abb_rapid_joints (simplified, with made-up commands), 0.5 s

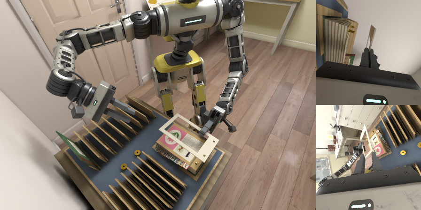R joints 71 85 -69 91 -43 70 -9, 444 -361 258, 30 73 -61, 24 -68 -69, 21. L joints 22 10 -53 78 1 19 -59, 490 -109 112, 56 -80 22, -2 25 97, 2. Torso joints 386. Base. Camera 804 -340 642, -69 14 -71, 28 96 -7
T_ROB_R: MoveAbsJ [71.2,85.4,-68.8,90.5,-43.1,70.3,-9.3], v10, fine, tool0;
T_ROB_R: g_MoveTo 20.5;
T_ROB_L: MoveAbsJ [22.2,10.3,-52.6,78.3,0.8,19.4,-59.2], v10, fine, tool0;
T_ROB_L: g_MoveTo 2.4;
Set_torso [386.3];
Set_base [0.0,0.0,0.0];

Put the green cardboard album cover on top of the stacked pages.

T_ROB_R: MoveAbsJ [68.0,93.3,-68.4,79.9,-42.9,75.4,-37.3], v300, fine, tool0;
T_ROB_L: MoveAbsJ [25.7,13.0,-59.2,79.6,-2.5,9.9,-58.9], v80, fine, tool0;
T_ROB_L: g_MoveTo 0.4;
